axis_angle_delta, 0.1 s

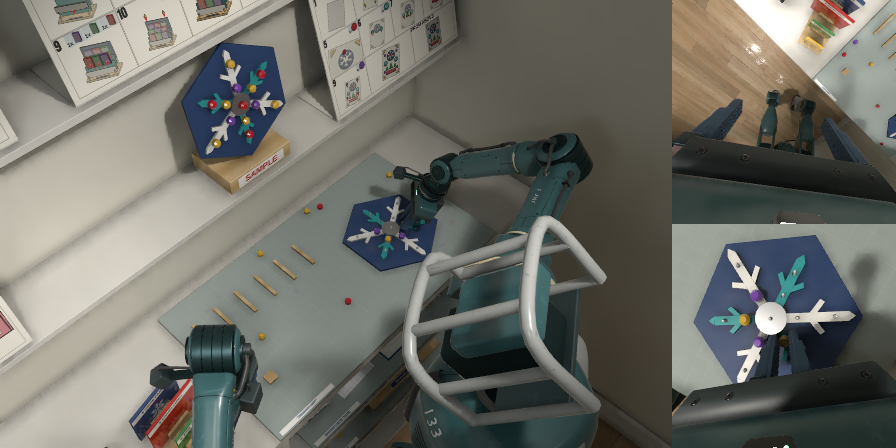R 275 -610 39, 38 8 -92, 21 -98 0, 15. L 401 115 388, 0 0 -100, 0 -100 0, 110. Base. Camera 139 481 1354, 18 -61 -77, -96 -27 -1

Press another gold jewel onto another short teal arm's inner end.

right position: 0.0 0.0 -0.3; gripper: 0.0
left position: 0.0 0.0 0.0
base: 0.0 0.0 0.0
